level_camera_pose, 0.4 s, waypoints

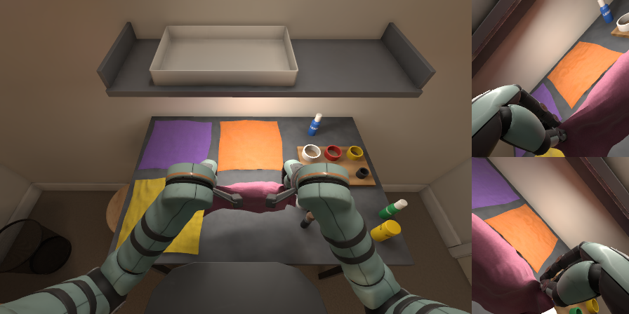R 127 489 254, 0 100 0, 1 0 100, 0, tips 14 41 101, 17 50 106, 2 43 103. L -60 489 255, 0 100 0, -1 0 -100, 0, tips 15 -30 104, 18 -41 105, 4 -39 104. Base. Head 0 52. Camera 691, 0 82 57, 100 0 0
R532622314500600500501500600000t500500500i500500500m500500500 L485622314500600500499500400000t500500500i500500500m500500500 B500500500 E500500

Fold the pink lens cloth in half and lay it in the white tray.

Rt503518490i500478490m501494496 Lt502472486i497522488m501507495
